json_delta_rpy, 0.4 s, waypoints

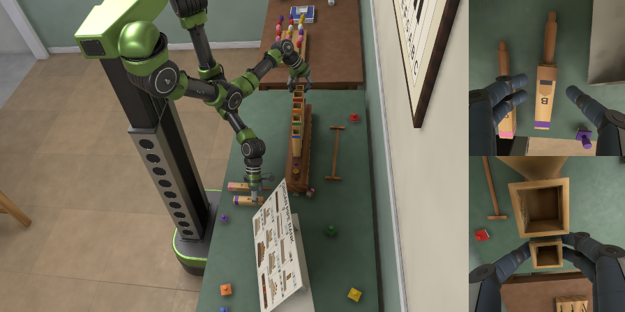R 482 280 262, -1 1 -100, -100 0 1, 28, tips 0 -23 144, 12 22 145, -12 22 146. L 321 -171 67, 0 0 -100, 1 -100 0, 48, tips 0 33 146, 12 -32 147, -12 -32 147. Base. Camera 583 -1117 1481, -21 62 -76, 98 16 -14

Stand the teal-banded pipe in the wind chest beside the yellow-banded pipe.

{"right": {"position": {"x": 0.3, "y": -0.2, "z": -1.6}, "rotation": {"roll": 0.0, "pitch": 0.1, "yaw": 0.0}, "grip": 0.10, "thumb": {"thumb_x": 0.0, "thumb_y": 26.7, "thumb_z": -10.5}, "index": {"index_x": 0.0, "index_y": -25.3, "index_z": -11.6}, "middle": {"middle_x": 0.0, "middle_y": -25.3, "middle_z": -10.8}}, "left": {"position": {"x": -0.2, "y": 0.5, "z": -9.4}, "thumb": {"thumb_x": 0.0, "thumb_y": -0.2, "thumb_z": 0.0}, "index": {"index_x": 0.0, "index_y": -0.7, "index_z": 0.1}, "middle": {"middle_x": 0.0, "middle_y": 0.2, "middle_z": 0.0}}, "base": {"forward": -0.2, "left": 0.1, "turn_left": 0.0}}
